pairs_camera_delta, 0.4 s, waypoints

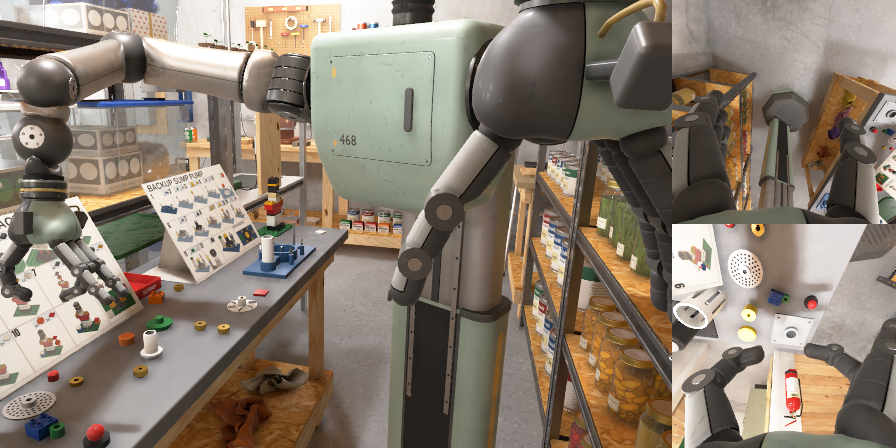R -423 112 732, -1 100 4, 100 1 -1, 41, tips 0 -30 129, 23 103 129, 0 29 130, -23 100 131. L 115 37 281, -1 97 26, -98 -6 17, 126, tips 0 76 145, 23 -74 147, 0 -74 147, -23 -74 147. Base. Camera 502, 1 -97 -25

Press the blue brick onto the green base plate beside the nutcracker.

R: position x=-9 y=+56 z=+6 rotation rx=-3.0 ry=-23.3 rz=-7.9 thumb thumb_x=+0 thumb_y=+0 thumb_z=+0 index index_x=+0 index_y=+0 index_z=+0 middle middle_x=+0 middle_y=+0 middle_z=+0 ring ring_x=+0 ring_y=+3 ring_z=-3 | L: position x=+0 y=+0 z=+0 | base forward=+0 left=+0 turn_left=+0.0
